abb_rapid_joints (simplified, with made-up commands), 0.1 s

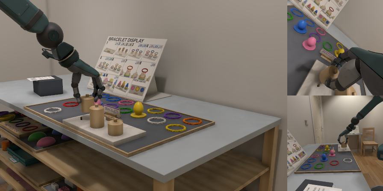R joints -29 0 132 11 0, 439 224 893, 0 0 -100, 88 48 0, 37, tips 15 20 124, 24 71 125, 7 72 125. Torso joints 489. Base. Camera 551 -781 1135, 7 97 -23, 100 -7 0
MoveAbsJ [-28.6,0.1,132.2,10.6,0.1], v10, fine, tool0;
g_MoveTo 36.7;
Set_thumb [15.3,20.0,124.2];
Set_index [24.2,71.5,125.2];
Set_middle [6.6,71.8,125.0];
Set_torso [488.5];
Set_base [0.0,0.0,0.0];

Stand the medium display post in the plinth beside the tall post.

MoveAbsJ [-28.6,-1.8,134.6,10.0,0.1], v100, fine, tool0;
g_MoveTo 21.8;
Set_thumb [16.3,39.0,119.3];
Set_index [22.9,61.8,123.2];
Set_middle [6.3,62.4,121.9];
